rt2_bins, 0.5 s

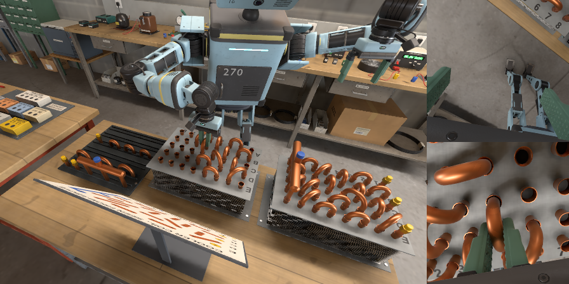R 462 -188 186, 0 0 -100, -37 -93 -1, 14. L 409 332 440, 0 0 -100, 0 -100 0, 110. Base. Camera 1027 -200 705, -74 6 -67, 4 100 5

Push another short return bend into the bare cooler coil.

0 128 128 117 128 128 128 254 128 128 128 128 128 128 0 128 128 128
